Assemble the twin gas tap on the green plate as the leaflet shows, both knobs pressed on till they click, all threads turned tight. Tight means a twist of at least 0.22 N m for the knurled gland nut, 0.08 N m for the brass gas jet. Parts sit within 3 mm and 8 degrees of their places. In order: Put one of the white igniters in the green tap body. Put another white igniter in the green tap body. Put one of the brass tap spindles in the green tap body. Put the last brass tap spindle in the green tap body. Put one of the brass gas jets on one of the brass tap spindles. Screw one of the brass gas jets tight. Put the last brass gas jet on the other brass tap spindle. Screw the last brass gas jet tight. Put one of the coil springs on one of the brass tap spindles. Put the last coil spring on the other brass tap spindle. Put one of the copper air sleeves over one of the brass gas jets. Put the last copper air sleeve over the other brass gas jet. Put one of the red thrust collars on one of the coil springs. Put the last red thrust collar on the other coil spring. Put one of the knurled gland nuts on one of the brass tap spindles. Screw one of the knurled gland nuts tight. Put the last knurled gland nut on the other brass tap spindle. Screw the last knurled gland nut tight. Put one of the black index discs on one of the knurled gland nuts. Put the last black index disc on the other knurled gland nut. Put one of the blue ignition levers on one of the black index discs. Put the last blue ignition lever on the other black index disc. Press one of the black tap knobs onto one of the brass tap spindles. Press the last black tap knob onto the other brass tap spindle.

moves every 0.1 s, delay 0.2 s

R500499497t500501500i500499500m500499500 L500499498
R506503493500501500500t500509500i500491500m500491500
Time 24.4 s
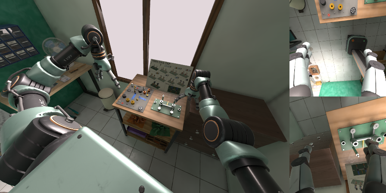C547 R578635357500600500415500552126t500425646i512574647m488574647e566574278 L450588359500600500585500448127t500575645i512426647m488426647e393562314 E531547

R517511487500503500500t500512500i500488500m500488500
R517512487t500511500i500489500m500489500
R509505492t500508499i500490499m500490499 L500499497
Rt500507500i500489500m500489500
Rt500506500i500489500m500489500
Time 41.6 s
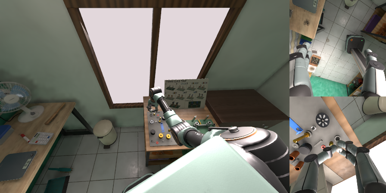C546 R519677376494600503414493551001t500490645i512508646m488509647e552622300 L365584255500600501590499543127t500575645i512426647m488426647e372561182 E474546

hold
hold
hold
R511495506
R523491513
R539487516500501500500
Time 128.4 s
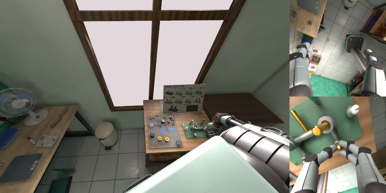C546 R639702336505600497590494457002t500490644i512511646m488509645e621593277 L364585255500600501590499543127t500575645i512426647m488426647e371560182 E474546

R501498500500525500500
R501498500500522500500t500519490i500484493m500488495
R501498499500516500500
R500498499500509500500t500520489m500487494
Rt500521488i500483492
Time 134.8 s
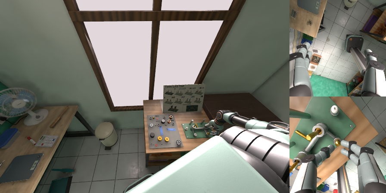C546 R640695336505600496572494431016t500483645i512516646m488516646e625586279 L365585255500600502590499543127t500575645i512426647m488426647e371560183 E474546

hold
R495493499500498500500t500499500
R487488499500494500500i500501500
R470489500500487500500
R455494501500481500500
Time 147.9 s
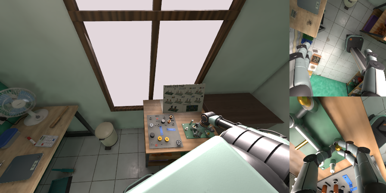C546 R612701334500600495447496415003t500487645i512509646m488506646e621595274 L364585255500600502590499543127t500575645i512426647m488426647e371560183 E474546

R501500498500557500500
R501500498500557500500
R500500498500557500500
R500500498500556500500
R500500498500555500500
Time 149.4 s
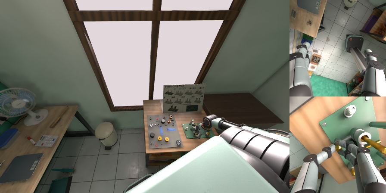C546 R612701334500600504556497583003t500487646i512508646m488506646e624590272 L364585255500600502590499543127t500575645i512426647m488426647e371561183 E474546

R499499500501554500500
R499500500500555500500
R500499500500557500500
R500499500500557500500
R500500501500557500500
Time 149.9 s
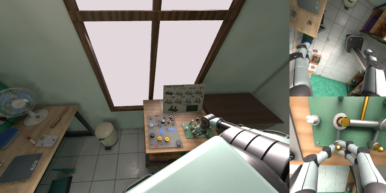C546 R612701334503600503600496506003t500487646i512508646m488506646e623592272 L364584255500600502590499543127t500575645i512426647m488426647e371561183 E474546

R500499501500556500500
R500499500501548500500
R501499500500539499500
R501499500500523500500
hold
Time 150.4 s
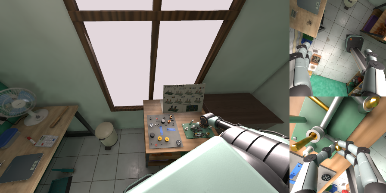C546 R612701334504600498555496417003t500487646i512508646m488506646e622594273 L364584255500600502590499543127t500575645i512426647m488426647e371561183 E474546

hold
R500499501498499500500t500509496i500491496m500493497
R500499502496498501500t500504499i500497499m500497499
R500499502497495501500t500499500i500501500m500501500
R500499501499490500500t500497500i500501500m500501500
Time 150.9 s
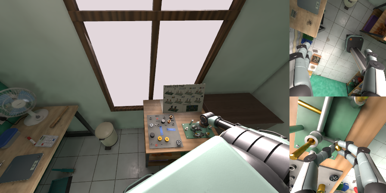C546 R612701335503600495550494414004t500487646i512509646m488507647e621596274 L364585255500600502590499543127t500575645i512426647m488426647e371561183 E474546

R500499500500475500500t500496500i500502499m500502499
R499499499500459500500t500495500i500503499m500503499
R500499499501448500500t500496500i500505499m500510499
R500499498501444500500i500505500m500511500
R501499498500443500500i500505500m500511500
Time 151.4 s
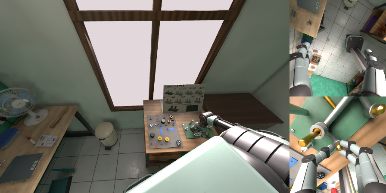C546 R612701334505600497588494454014t500482646i512515646m488511646e621596273 L364585255500600502590499543127t500575645i512426647m488426647e371560183 E474546

R501499497500443500500i500502501m500505500
R501499497500442500500m500499500
R501499497500443500500i500499500
R501500497500445500500i500499500
R502500497500446500500
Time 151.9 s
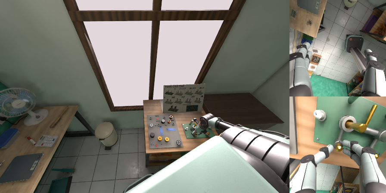C546 R612701334506600503588494547021t500481646i512519647m488519646e623593272 L364585255500600502590499543127t500575645i512426647m488426647e371561183 E474546

R502499498500448500500
R502499498500449500500
R502499499500450500500
R502499499500449500500
R503499499500450500500
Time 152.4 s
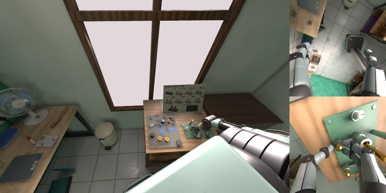C546 R612701333501600506508494600020t500481646i512518647m488518646e625590272 L364585255500600502590499543127t500575645i512426647m488426647e371561183 E474546

R503500500500450500500
R502500500500451500500
R501499500500451500500
R501499501500451500500
R501499501500450500500
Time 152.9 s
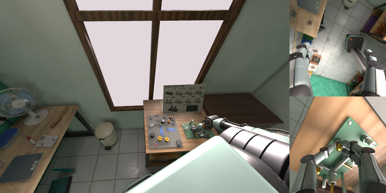C546 R613701333495600504418494557020t500481646i512518647m488518646e625589273 L364585255500600502590499543127t500575645i512426647m488426647e371561183 E474546

R501499500500449500500
R500499501500447500500
R500500501500446500500
R499499501500446500500
R499499501500443500500
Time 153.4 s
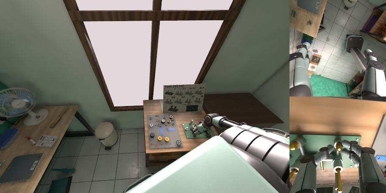C546 R613701334494600499403494475020t500481646i512518647m488518646e623591274 L364585255500600502590499543127t500575645i512426647m488426647e371561183 E474546

R500499500500449500500t500506500i500495500m500496500
R500500500501457500500
R499500499501472500500t500506500i500495500m500496500
R499499499500488500500t500506500i500495500m500495500
Rt500506500i500495500
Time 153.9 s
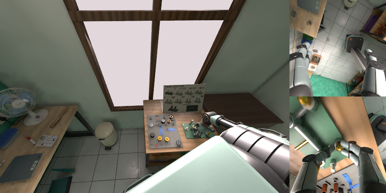C546 R613701335497600495460494409012t500486646i512514647m488515646e621594275 L365585255500600502590499543127t500575645i512426647m488426647e371560183 E474546

R500499500500501500500t500501499i500499499m500495500
R500499499500503500500t500504498i500497499m500499499
R500499499500505500500t500508496i500494497m500495498
R501499499500515500500t500514494i500490496m500493496
R501499499500532500500t500515494i500489496m500491497
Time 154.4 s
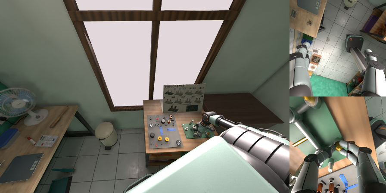C546 R613701335497600494462494408007t500488646i512512647m488512647e621595275 L364584255500600502590499543127t500575645i512426647m488426647e371560183 E474546

R501499498500545500500m500492497
R501499497500553500500t500513494i500489496
R501499497500555500500
R500499497500555500500
R500498497500555500500
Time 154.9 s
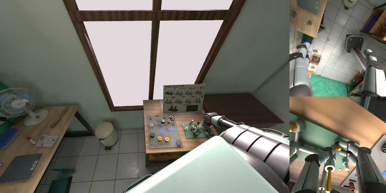C546 R613701334494600497410494456003t500490646i512511647m488510646e622593274 L364584255500600502590499543127t500575645i512426647m488426647e371560182 E474546

R499499497500553500500
R499499497500552500500
R499498498500551500500
R498499498500550500500
R498499498501549500500
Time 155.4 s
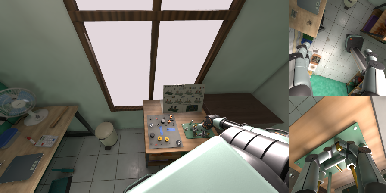C546 R613701334495600503416494553003t500490645i512511647m488510646e624590273 L364584255500600501590499543127t500575645i512426647m488426647e371561183 E474546

R498498499501550500500
R498499499500550500500
R498499500500550500500
R498499500500550500500
R498499501500550500500
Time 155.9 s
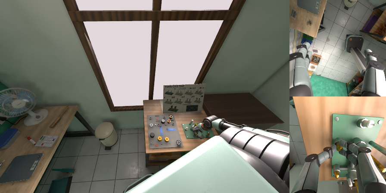C546 R613701333501600506502494600003t500490645i512511647m488510646e625590272 L364584255500600502590499543127t500575645i512426647m488426647e371561183 E474546

R498499501500552500500
R498499501501554500500
R499499502501556500500
R499499502500556500500
R500499502500557500500
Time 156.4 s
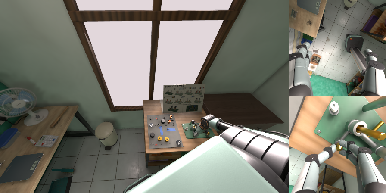C546 R612701333505600503585494552003t500490645i512511647m488510646e623593272 L364585255500600502590499543127t500575645i512426647m488426647e371561183 E474546

R501499502500557500500
R501499502500556500500
R502499502500556499500
R502499501500555499500
R502499501500547500500
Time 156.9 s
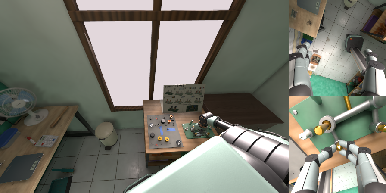C546 R612701334505600496586494450003t500490645i512511647m488510646e621596273 L364585255500600502590499543127t500575645i512426647m488426647e371561183 E474546

R502499500500534500500
R501499499501518500500
R501499499
R501499499500501500500
hold
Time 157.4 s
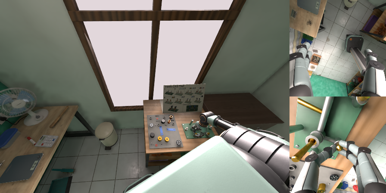C546 R612701335503600495549494413003t500490645i512511647m488510646e620596274 L365584255500600502590499543127t500575645i512426647m488426647e371560183 E474546

hold
R501499499500498500500t500509496i500492497m500495498
R501499499500497500500t500503499i500498499m500499499
R501499499500495500500t500499500i500501500m500501500
R501499499500490500500t500498500i500502500m500502500
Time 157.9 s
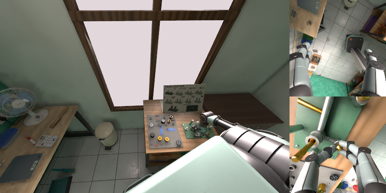C546 R612701335503600494551494414004t500490646i512512647m488510646e620596274 L365585255500600502590499543127t500575645i512426647m488426647e371560183 E474546

R501499499500476500500t500497500i500503500m500504500
R500499498500460500500t500495499i500504499m500505500
R499499498500449500500t500493499i500505499m500507500
R499499498500445500500i500503500m500506501
R500500497500443500500t500497500m500503500
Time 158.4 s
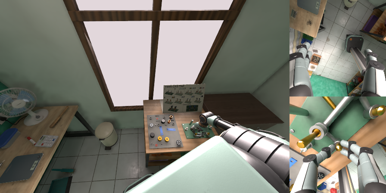C546 R612701334505600497589494454014t500484645i512516646m488515646e621596273 L364585255500600502590499543127t500575645i512426647m488426647e371560183 E474546

R500499497500444500500
R501499497500444500500m500499500
R501499498500444501500
R501500497500444501500
R501500498500446500500
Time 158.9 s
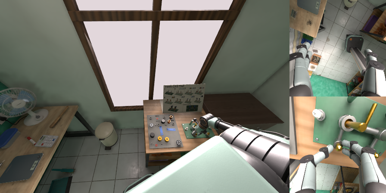C546 R612701334505600503582494556020t500481645i512518647m488518646e623593272 L365585255500600502590499543127t500575645i512426647m488426647e371560183 E474546

R502499498500446500500
R502499499500447500500
R502499499500450500500
R502499499500451500500
R503499499500451500500
